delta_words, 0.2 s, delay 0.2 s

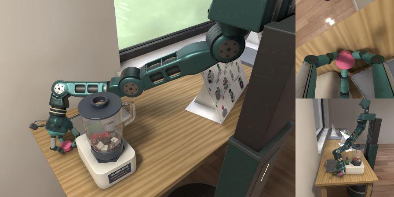R -352 714 659, 0 100 0, 34 0 94, 41, tips 0 -27 152, 26 15 152, -26 15 152. Base. Camera 742, -1 59 81, 100 2 0

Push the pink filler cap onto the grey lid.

R left 1 up 30 away 3 close 15t500515494i480489491m520489491 B500500500
